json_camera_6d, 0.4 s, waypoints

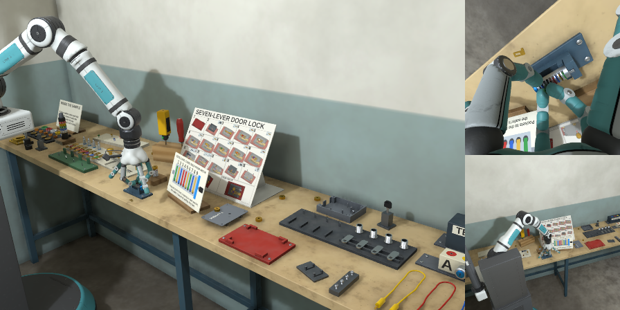R -356 107 1768, 4 94 35, 68 -28 67, 10, tips 0 -13 133, 113 -37 129, 8 11 133, -7 11 132, -111 -36 130. Base. Camera 750, -5 -94 -35
{"arm": {"position": [-0.356, 0.107, 1.768], "rotation": [-0.729, -0.209, 0.652, 0.683, -0.283, 0.673], "gripper": 0.010, "thumb": [0.000, -0.013, 0.133], "index": [0.113, -0.037, 0.129], "middle": [0.008, 0.011, 0.133], "ring": [-0.007, 0.011, 0.132], "little": [-0.111, -0.036, 0.130]}, "base": [0.000, 0.000, 0.000]}

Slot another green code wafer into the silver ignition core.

{"arm": {"position": [-0.356, 0.109, 1.769], "rotation": [-0.729, -0.210, 0.652, 0.683, -0.283, 0.673], "gripper": 0.009, "thumb": [0.000, -0.013, 0.132], "index": [0.112, -0.036, 0.129], "middle": [0.006, 0.010, 0.132], "ring": [-0.007, 0.011, 0.133], "little": [-0.113, -0.037, 0.129]}, "base": [0.000, 0.000, 0.000]}
